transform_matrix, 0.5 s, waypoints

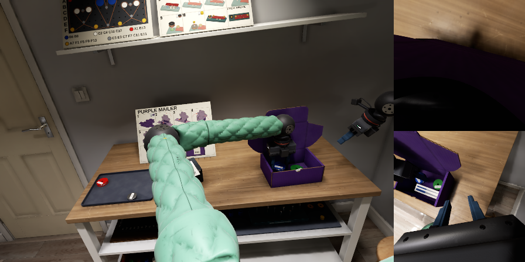R 801 -245 171, 38 37 -85, 63 -77 -6, 40. L 812 4 46, 5 1 -100, 14 -99 0, 53. Base. Camera -25 245 675, 88 12 -45, 8 -99 -11
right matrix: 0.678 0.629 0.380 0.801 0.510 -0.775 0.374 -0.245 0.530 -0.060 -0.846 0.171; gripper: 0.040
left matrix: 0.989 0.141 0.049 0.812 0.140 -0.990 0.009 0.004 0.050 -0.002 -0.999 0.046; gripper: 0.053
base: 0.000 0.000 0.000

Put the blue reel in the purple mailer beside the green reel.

right matrix: 0.678 0.629 0.380 0.801 0.509 -0.775 0.374 -0.246 0.530 -0.061 -0.846 0.170
left matrix: 0.989 0.140 0.053 0.812 0.140 -0.990 0.010 0.004 0.053 -0.003 -0.999 0.020; gripper: 0.045
base: 0.000 0.000 -0.001
